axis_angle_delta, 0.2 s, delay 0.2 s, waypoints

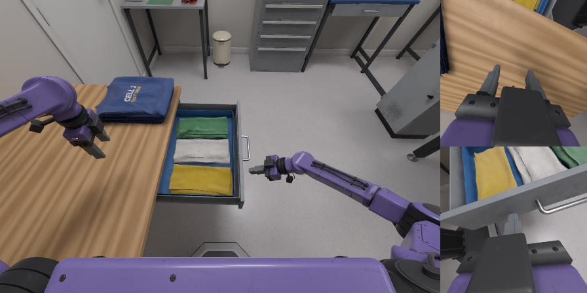R 473 -144 766, 15 77 -62, 98 -19 0, 0. L 442 381 1006, 0 1 -100, -99 -14 0, 56. Base. Head 0 56. Camera 121 0 1481, 56 0 -83, 0 -100 0

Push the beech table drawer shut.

right position: 0.1 1.0 -1.3; rotation: 0.97 -0.13 -0.22 2.1
left position: -0.2 1.3 0.5; rotation: -0.85 0.05 0.53 0.8
